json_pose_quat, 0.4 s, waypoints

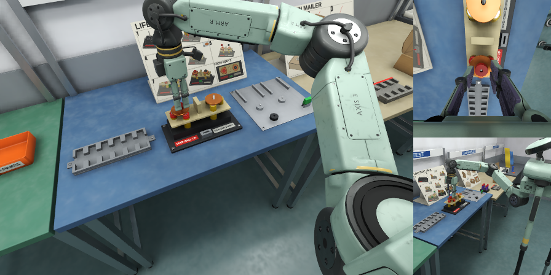R 746 130 132, 0 0 -100, -100 -3 0, 34. Base. Camera 236 232 517, 63 -22 -74, -39 -92 -5
{"arm": {"position": [0.746, 0.130, 0.132], "rotation": [0.002, -0.718, 0.696, 0.001], "gripper": 0.034}, "base": [0.000, 0.000, 0.000]}

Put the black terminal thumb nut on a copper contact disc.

{"arm": {"position": [0.729, 0.072, 0.156], "rotation": [-0.002, -0.753, 0.657, 0.001], "gripper": 0.039}}
